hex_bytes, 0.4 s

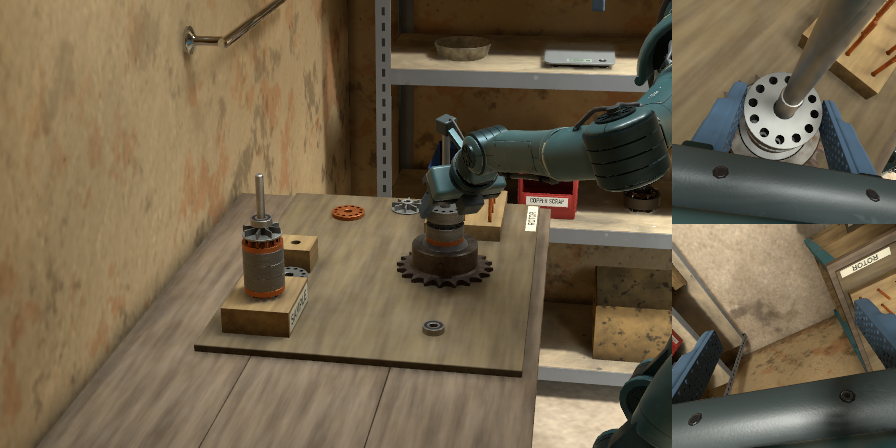R 472 385 1990, 0 100 0, -45 0 -89, 110. L 157 640 1642, -22 68 70, 95 0 30, 59. Base. Camera 1579, -1 38 93, 100 2 0

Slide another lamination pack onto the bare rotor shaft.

8008008008008008000007BE7FD83E8008008008C9800800800
